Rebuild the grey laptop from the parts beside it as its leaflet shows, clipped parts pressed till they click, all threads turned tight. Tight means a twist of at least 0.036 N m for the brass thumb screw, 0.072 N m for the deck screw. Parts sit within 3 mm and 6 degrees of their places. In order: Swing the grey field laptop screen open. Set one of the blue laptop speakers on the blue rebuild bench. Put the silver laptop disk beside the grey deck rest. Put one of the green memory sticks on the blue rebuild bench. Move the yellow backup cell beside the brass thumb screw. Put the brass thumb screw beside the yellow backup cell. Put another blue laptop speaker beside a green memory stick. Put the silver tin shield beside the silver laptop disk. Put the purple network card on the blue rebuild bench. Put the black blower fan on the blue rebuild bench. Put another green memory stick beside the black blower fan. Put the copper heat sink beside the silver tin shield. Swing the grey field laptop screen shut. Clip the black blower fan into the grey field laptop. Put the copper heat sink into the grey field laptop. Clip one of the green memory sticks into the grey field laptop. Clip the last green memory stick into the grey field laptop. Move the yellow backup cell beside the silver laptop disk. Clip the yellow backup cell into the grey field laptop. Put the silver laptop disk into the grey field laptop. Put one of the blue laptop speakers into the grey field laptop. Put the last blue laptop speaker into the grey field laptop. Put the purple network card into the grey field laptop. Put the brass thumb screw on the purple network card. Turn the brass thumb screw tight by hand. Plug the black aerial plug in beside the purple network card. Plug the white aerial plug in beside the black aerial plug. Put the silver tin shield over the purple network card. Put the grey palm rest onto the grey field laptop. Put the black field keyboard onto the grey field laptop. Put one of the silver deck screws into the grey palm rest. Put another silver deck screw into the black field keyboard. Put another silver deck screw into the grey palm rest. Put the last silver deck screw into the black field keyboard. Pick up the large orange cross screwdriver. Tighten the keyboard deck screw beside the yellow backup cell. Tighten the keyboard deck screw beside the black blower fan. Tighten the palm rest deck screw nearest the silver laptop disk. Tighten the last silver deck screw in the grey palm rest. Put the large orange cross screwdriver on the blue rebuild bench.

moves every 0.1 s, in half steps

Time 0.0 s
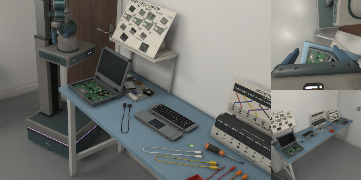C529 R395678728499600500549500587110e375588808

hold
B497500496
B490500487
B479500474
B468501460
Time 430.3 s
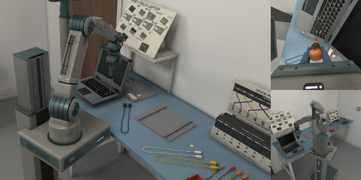C529 R486701663497600501542500591031e452605591

R500504496498614499500e492494493
R497504496498614499500
R497504496498612499500e496498495
R497504496498612499500
R497506498498614499500e499498497
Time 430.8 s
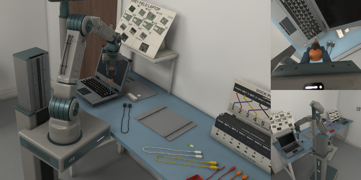C529 R486701662500600504599500511031e450604589

R494504499498606499500
R497498498498566499500e502498497
R504490497499518502500
R505486498499458502500
R504486497500408500500e510500494
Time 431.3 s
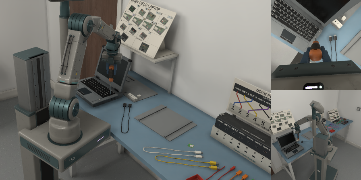C529 R486699662501600503600499494031e451603588

R500492500501386498500
R503496502500384500500
R506500501500382500500
R505500503500382500500
R502498505500382500500
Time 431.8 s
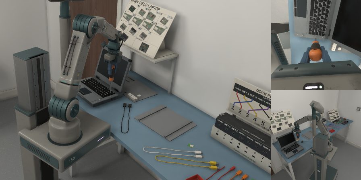C529 R487699662498600501552500585031e456604587

R500498504500382500500
R503500502502382501500
R502500501502382501500
R497500505500382500500
R499500506500382500500
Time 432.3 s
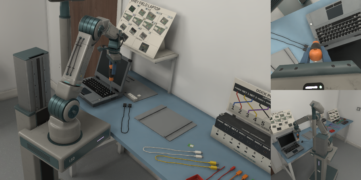C529 R487699664497600498448501585031e462606587

R498500503500382500500
R496498503500382500500
R493498501501382498500e511502497
R495500502500382500500
R496500500500382500500
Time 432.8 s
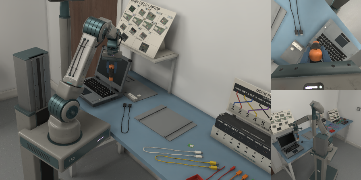C529 R486699664501600496400500493031e467607587

R494500499500382500500
R496498495502382501500
R497498494502384501500
R497500496500384500500
R497500498500390500500
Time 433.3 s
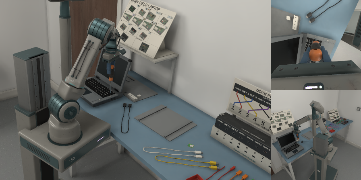C529 R485699664504600498459499409031e473608584

R498500499500430500500
R501500498500474500500
hold
hold
R497504501
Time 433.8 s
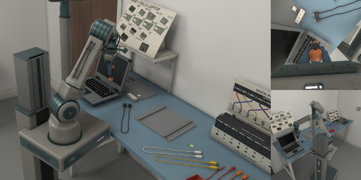C529 R485699664504600498479499402031e475608583

R497508501
R499512502
R500512500500506500500
R500508500500544500500
R501504503500586500500
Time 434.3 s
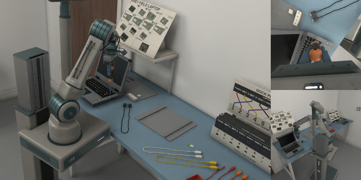C529 R485701664504600498458500409031e474609584

R503504504500608500500
R503504504500612500500
R503504502500614500500
R505504503500614500500
R506504501500612500500
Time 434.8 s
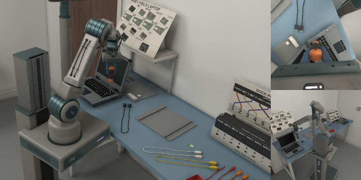C529 R486701664500600496401500489031e469608587

R503504499501612498500e475494509
R504504497501612498500
R504504497501612498500
R505504498500614500500
R505504496500614500500
